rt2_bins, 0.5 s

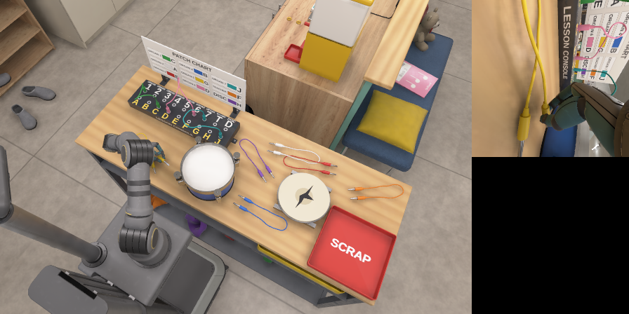R 387 201 24, -14 -69 -71, 98 -20 0, 0, tips 12 31 104, 13 51 105, 6 37 54. Base. Camera 9 -381 1259, 39 22 -89, 49 -87 0

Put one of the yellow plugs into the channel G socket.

0 137 125 205 187 117 143 255 128 124 130 127 131 130 128 129 127 128 128 128
